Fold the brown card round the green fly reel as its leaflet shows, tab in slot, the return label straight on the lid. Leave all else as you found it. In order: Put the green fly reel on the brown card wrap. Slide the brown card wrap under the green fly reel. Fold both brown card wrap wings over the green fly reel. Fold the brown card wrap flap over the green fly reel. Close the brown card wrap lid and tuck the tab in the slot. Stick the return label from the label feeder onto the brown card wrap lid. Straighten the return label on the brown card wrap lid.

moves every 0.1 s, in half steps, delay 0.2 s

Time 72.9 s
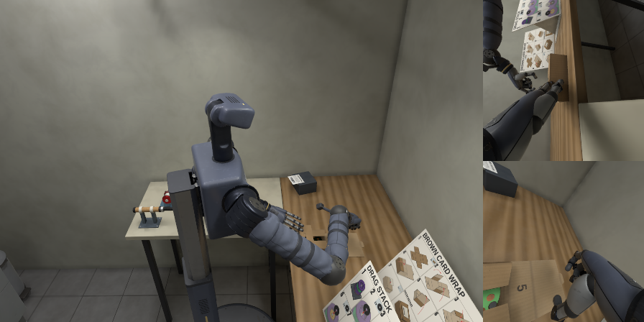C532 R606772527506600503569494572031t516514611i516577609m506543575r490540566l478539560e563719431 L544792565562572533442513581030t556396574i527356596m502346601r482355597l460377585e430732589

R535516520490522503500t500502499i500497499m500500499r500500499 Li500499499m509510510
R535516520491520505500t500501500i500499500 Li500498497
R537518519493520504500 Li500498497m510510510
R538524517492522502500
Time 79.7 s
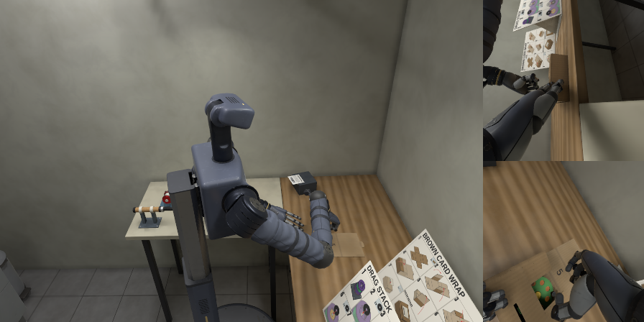C532 R585778534479597485589525537028t517516608i516576608m506543574r490540566l478539560e559724452 L544792565562572532442513581030t556396574i527356597m504347602r482355597l460377585e430732589

R590522506503496485500t500502499i500499500m500501500r500500499l501500500e506486517 Li498499499m511513512
R589526506505498484500i500503500m500500501r500500501e504488521
R586530506505498484500l500500501
R580538507503496485500
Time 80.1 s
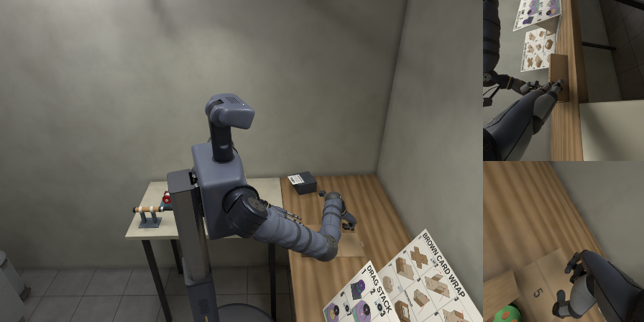C532 R605780535486598486590518540021t516521606i517570607m506543573r490540565l479539559e562720455 L544792565562572532442513581030t556396574i527355595m504347602r482355597l460377585e430732589

R565556505503498487500 Li498501500
R544570502t501500500e485498550 Li498501501
R521552501e488496533
R507520501501500497500e497498511
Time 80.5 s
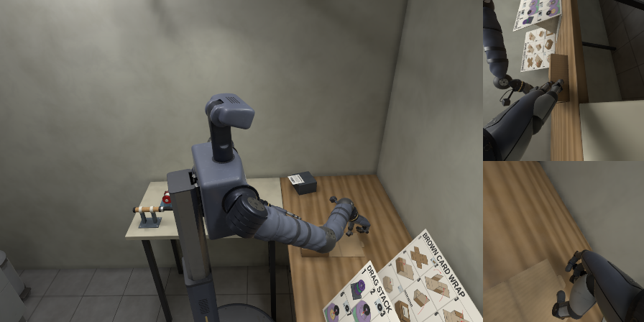C532 R622788536496599489591508541024t516520606i517575607m506543574r490540566l478539560e562718464 L544792565562572532442513581030t556396574i527355595m504347602r482355597l460377585e430732589

hold
Li498502502
hold
Li498502502
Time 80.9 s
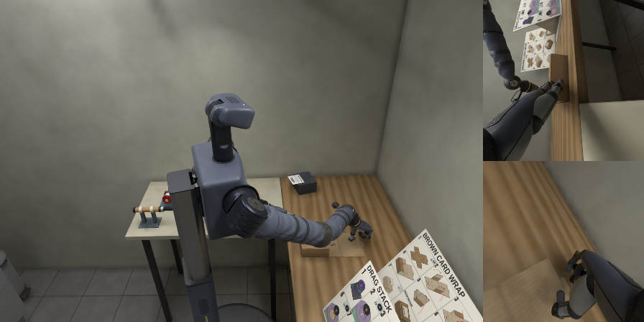C532 R624794536498599489591507541024t517520606i517575607m506543574r490540566l478539560e561717468 L544792565562572532442513581030t556396574i527355595m504347602r482355597l460377585e430732589

hold
Li498502503m511512511
R503504501
R502520504 Li499503503
R501534506e490494530 Li499503503
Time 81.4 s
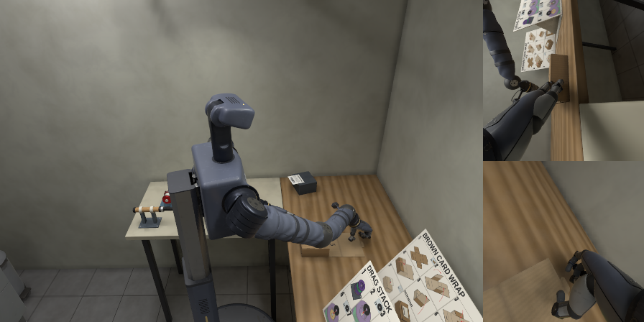C532 R624794536498599489591507541024t517520606i517575607m506543574r490540566l478539560e560717468 L544792565562572532442514581030t556396574i527356596m504347602r482355597l460377585e430732589

R499532507e489492528 Lm511512510
R502518504 Li498503504
R501510502
Ri500500501 Lm511511510
